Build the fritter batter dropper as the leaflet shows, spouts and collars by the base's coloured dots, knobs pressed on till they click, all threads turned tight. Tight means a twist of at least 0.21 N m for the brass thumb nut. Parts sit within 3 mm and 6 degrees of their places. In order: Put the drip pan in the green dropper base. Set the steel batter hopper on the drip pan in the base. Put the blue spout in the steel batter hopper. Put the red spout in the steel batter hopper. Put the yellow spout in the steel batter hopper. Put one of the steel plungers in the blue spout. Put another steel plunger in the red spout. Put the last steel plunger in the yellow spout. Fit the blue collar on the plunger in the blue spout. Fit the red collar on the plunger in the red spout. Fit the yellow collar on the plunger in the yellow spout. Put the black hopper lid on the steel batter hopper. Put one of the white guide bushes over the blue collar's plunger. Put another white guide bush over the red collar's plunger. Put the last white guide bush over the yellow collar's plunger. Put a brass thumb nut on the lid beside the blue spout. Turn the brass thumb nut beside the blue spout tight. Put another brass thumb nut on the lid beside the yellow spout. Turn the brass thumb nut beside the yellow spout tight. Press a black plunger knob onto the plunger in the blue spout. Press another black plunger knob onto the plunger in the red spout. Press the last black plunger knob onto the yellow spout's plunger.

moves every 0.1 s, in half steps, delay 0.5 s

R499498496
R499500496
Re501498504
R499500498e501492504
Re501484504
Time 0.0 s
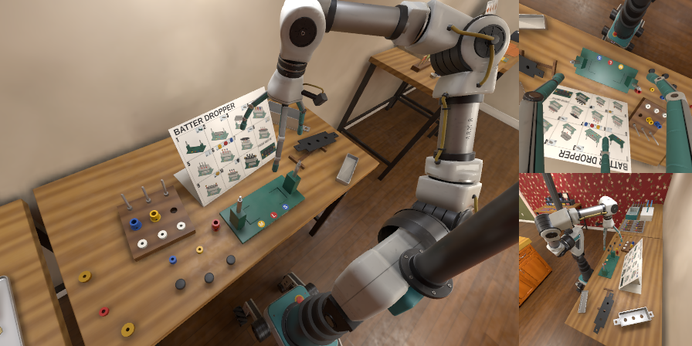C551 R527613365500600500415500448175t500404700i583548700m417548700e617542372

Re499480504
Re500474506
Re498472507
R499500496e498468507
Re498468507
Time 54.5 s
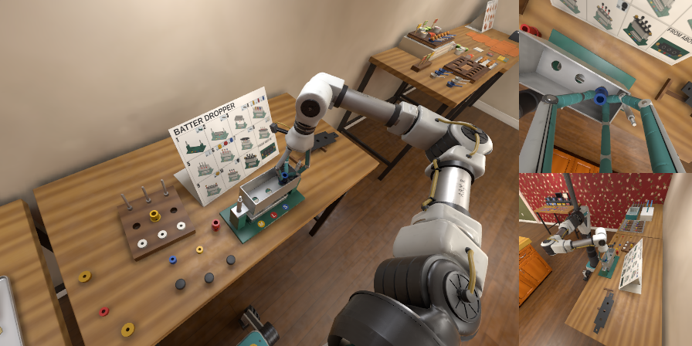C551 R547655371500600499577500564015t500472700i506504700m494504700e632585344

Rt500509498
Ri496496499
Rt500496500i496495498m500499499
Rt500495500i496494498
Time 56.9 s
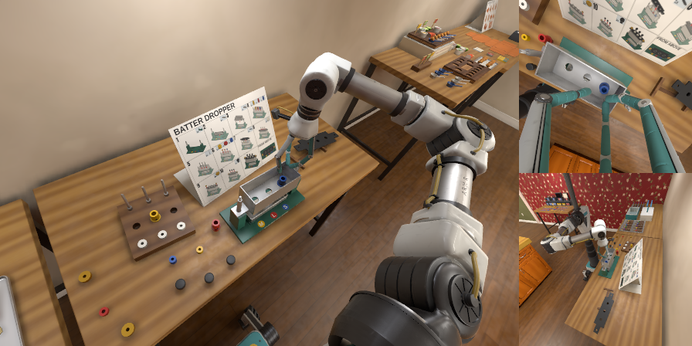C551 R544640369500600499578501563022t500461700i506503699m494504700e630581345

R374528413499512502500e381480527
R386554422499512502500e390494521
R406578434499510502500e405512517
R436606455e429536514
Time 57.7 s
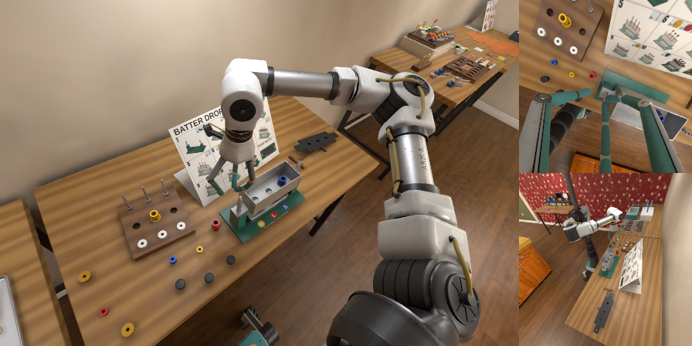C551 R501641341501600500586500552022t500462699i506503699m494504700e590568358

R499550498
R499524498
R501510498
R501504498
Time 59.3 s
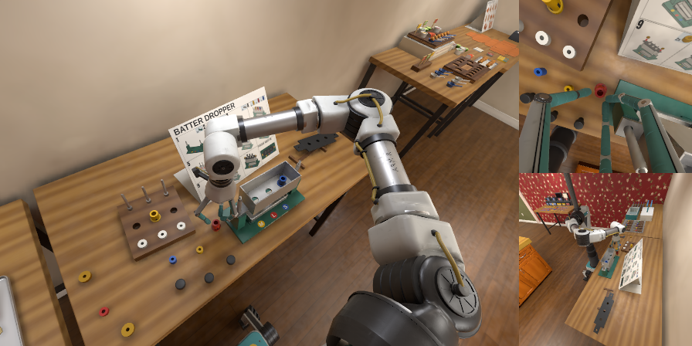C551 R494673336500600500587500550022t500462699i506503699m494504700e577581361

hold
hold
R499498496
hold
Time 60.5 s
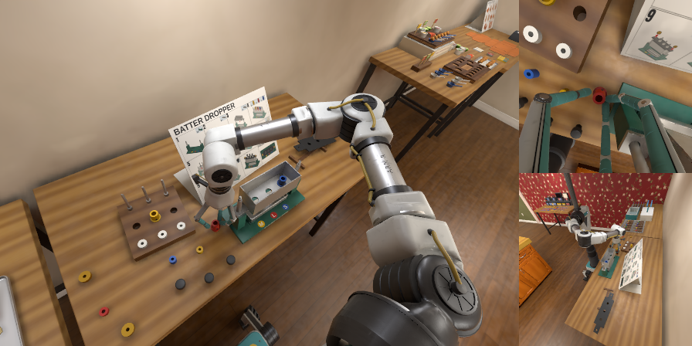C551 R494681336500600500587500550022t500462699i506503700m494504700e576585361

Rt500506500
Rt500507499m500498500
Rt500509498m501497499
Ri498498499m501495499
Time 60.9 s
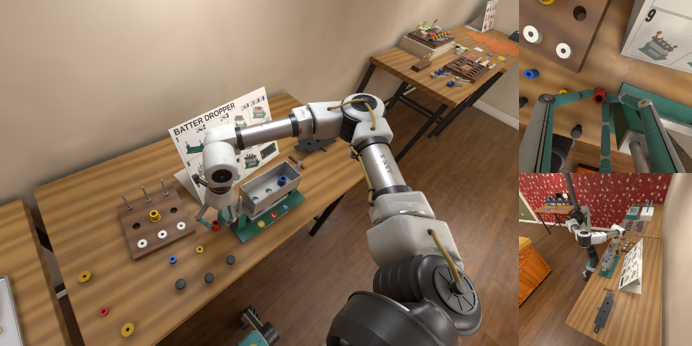C551 R494681336500600500587500550018t500467700i506503700m494504700e576585361

Rt500509498i498496499m502494498
Ri498494499m503492498
Ri498492498m504491497
hold
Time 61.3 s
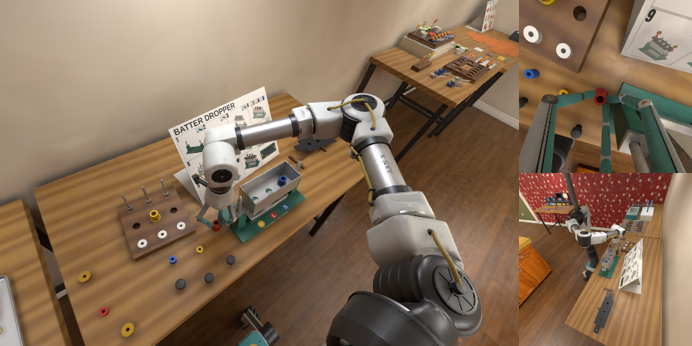C551 R494681336500600500587500550016t500472700i506505700m494505700e576585361

R499494498
R499472498e508482500
R499440498
R499400498
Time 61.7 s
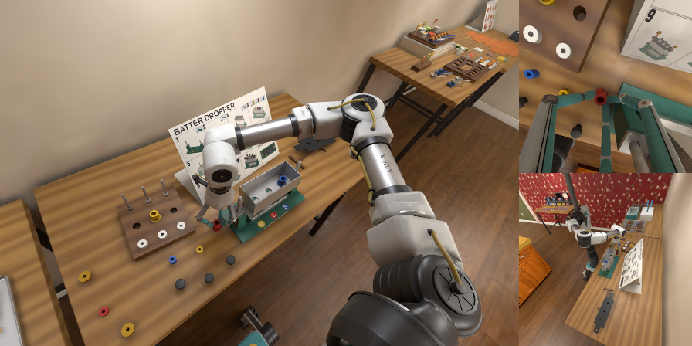C551 R494681336500600500587500550015t500473700i506504700m494505700e576585361

R501368498
R501350498
R506346500e524436488
R521354509499496498500e536442486
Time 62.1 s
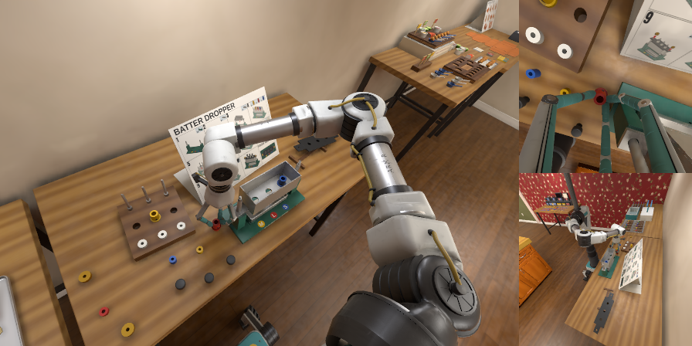C551 R494678336500600500587500550015t500472700i506503700m494504699e576584361

R541368522499494498500e556452485
R570400539499492498500
R595432556500490500500
R614474565500486500500
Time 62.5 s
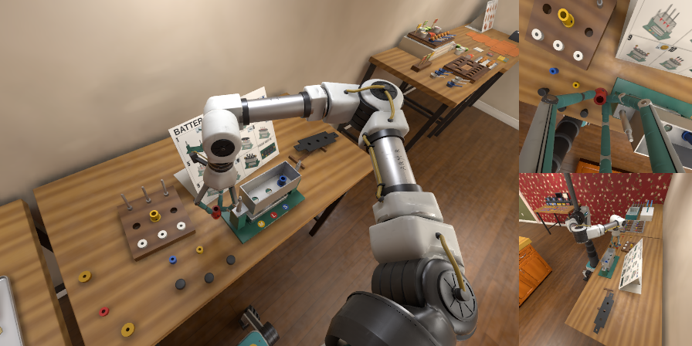C551 R494655337499600500587500550015t500472700i506503700m494504699e579574360

R622506571500484500500
R622542571501484498500
R612566566501486498500e613556466
R587582549501490498500e587548469
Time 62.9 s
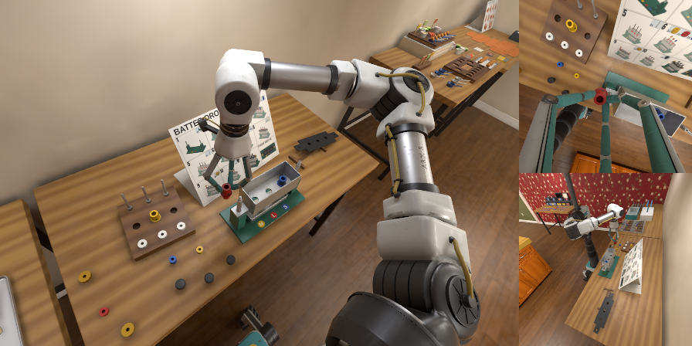C551 R503633342500600500585500553015t500472700i506503700m494504699e588565357

R561582534501492498500e562538475
R531566517
R514542505
R502522499
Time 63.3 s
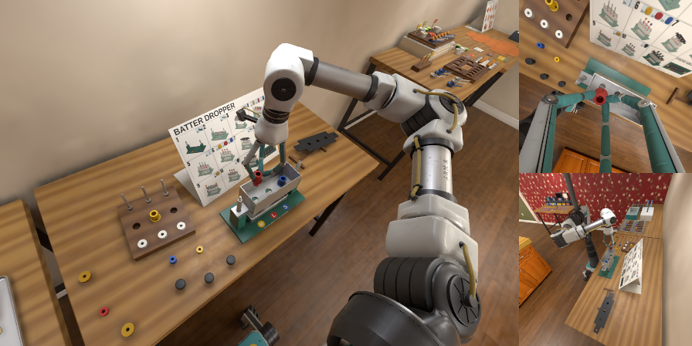C551 R525636355499600500579501561015t500472700i506503700m494504699e611572353

R499510498
hold
hold
R499498496
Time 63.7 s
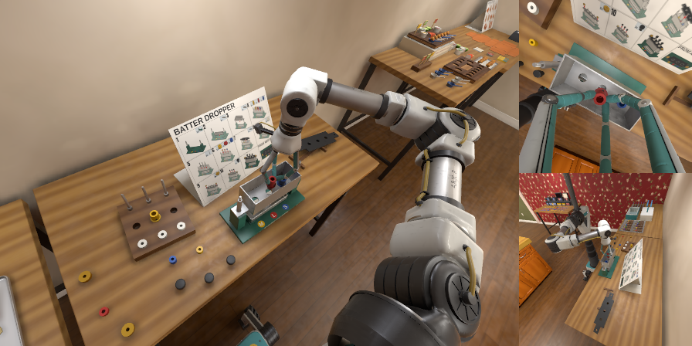C551 R535650362500600500576500564015t500472700i506503700m494504699e623580349

hold
hold
hold
R499500496
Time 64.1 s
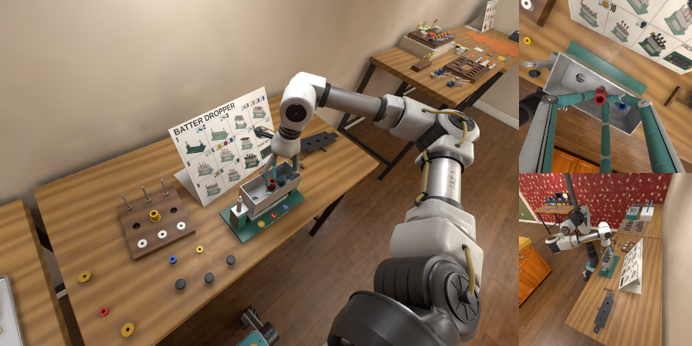C551 R536652362500600500576500564015t500472700i506503700m494504699e623581349

R499504496501500502500
R499508496
R499510498
R501510498
R499510496
R499510496
R499512496
R499510496
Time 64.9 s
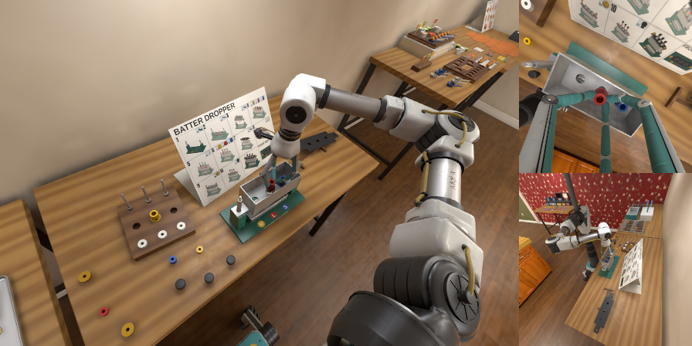C551 R535653362500600500576500564015t500472700i506503700m494504699e624581349

hold
R501500498t500505499i499500500
Rt500507499
Rt500508498
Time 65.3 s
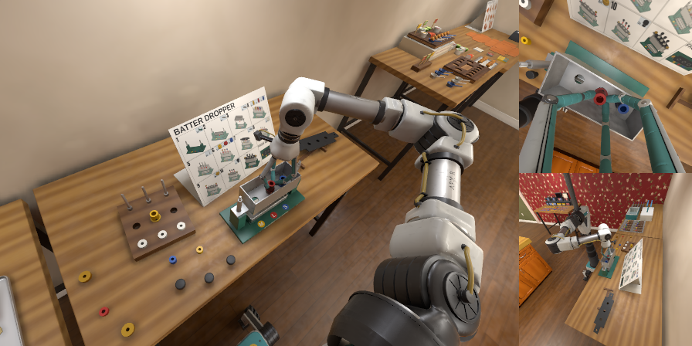C551 R535655362500600500576500564015t500472700i506503700m494504699e624582349

hold
Rt500496499m500499500
Rt500495500i499497499
R499498496t500494501
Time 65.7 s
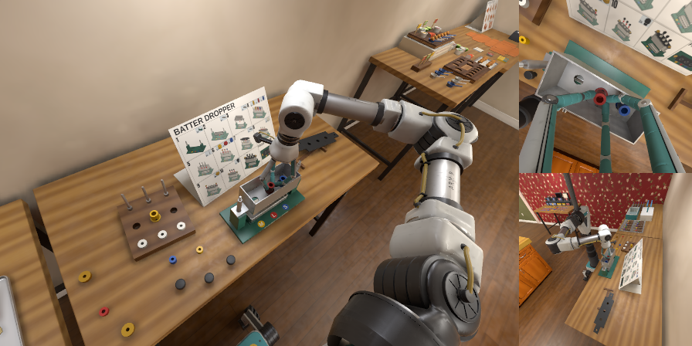C551 R535657362499600500576500564015t500472700i506503700m494504699e624582349

Rt500492501i500499499
Ri500501500
hold
Ri500502501
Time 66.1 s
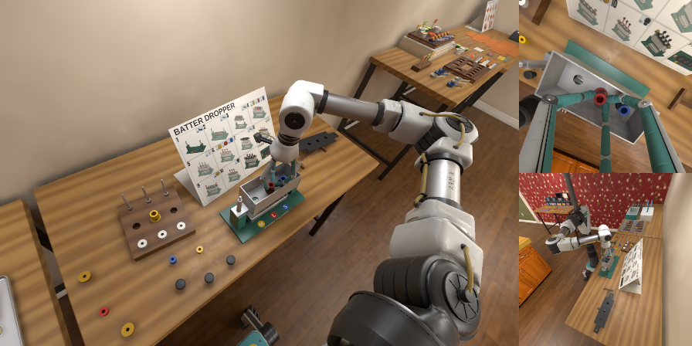C551 R536657362500600500576500564016t500471700i506504700m494504700e624582349

hold
Ri500502501
hold
Ri500499500
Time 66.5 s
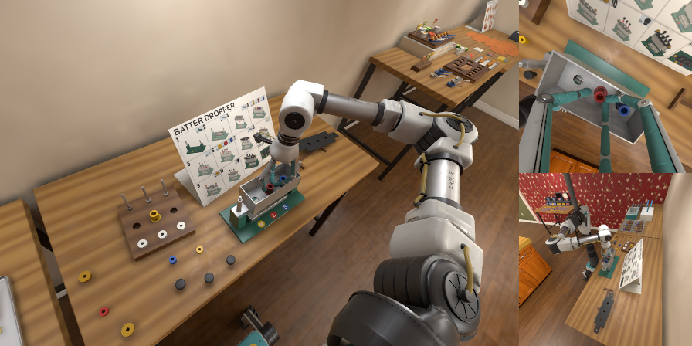C551 R536657362500600500576500564021t500461701i506502699m494503700e624582349

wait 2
R499472498i499498499
R499444498
R497418497t500500499i499499499
R494410493500502500500t500501499
R483430492500508500500i500501500
Rt500501500
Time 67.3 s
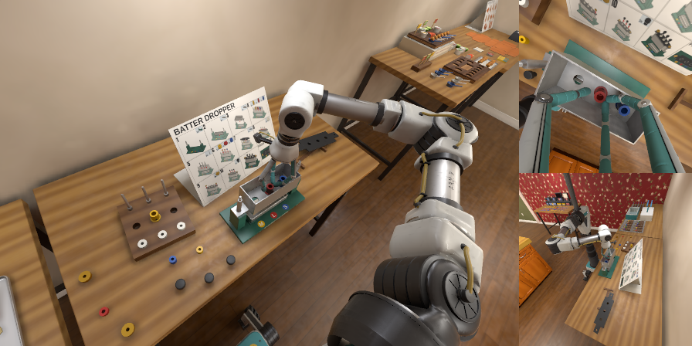C551 R536657362500600500576500564023t500460701i506504700m494503699e624582349

R490488494t500501500
hold
hold
R481490491500508500500
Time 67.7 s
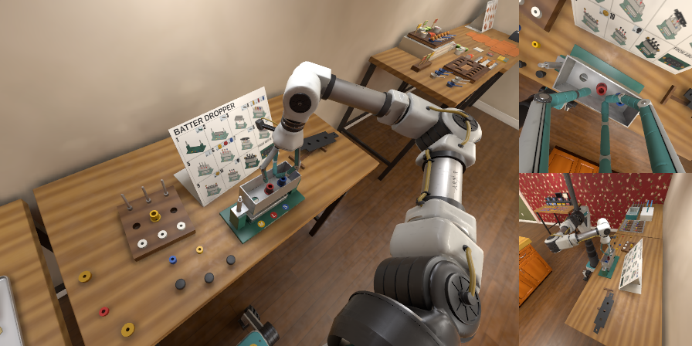C551 R535643362499600500577500564022t500461700i506503699m494503700e623580349

R459484484499518498500
R427488476499532498500
R405500469500542500500
R382514461500552500500
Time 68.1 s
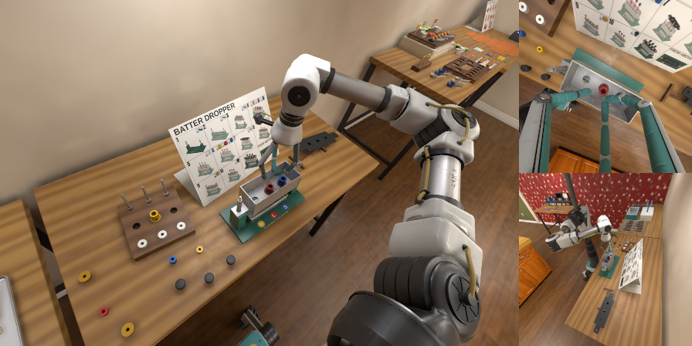C551 R533641361499600500579500562021t500462700i506503700m494503700e621578350

R368524456500558500500e380482532
R358534455500562500500e368484526
R356540455501564502500e364488517
R356544455501564502500
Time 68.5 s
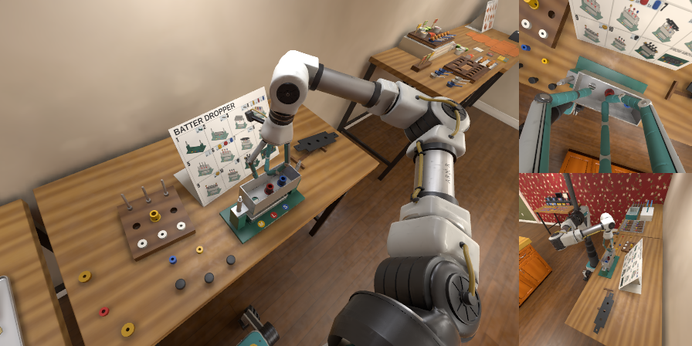C551 R525639359500600500586500551021t500462700i506503700m494503700e615576352

R358546455501564502500
R360552454501562502500
R362554456501562502500
R364560455501562502500
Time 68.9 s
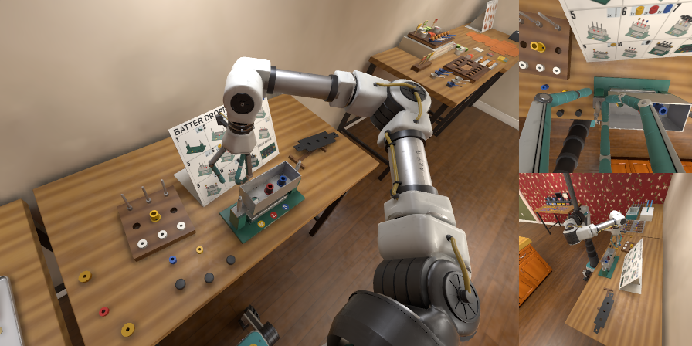C551 R501644352501600500599499516021t500462700i506503700m494503700e592572358

R369560458502560501500e372528468
R385560464502550501500e389526465
R407556471502540501500
R441544478501528502500
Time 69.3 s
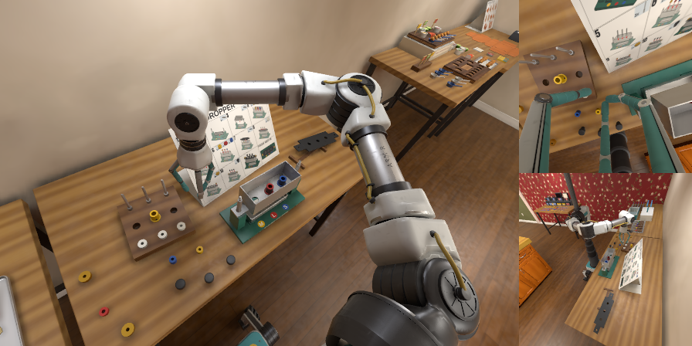C551 R475654344501600499597499476021t500462700i506503700m494503700e565572359

R465530486501516502500
R486516493501508502500
R495508495
R499504498
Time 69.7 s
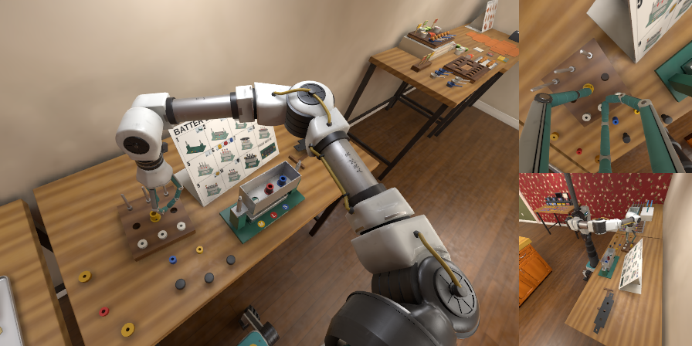C551 R452665337501600500583499444021t500462700i506503700m494503700e540577353

R499500498501500502500
hold
hold
hold
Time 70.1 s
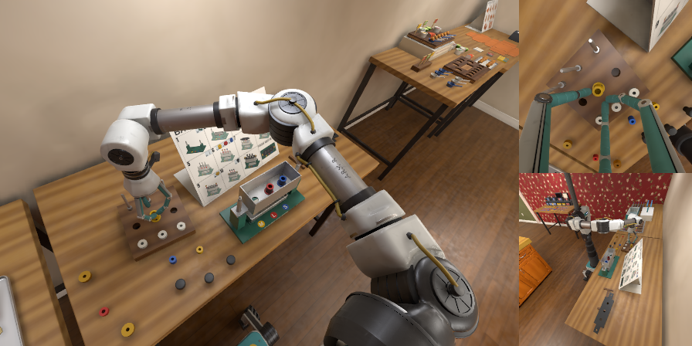C551 R445671335501600500577499436021t500462700i506503700m494503700e531581350

R498516499
R496534501
R496540501
R496532501
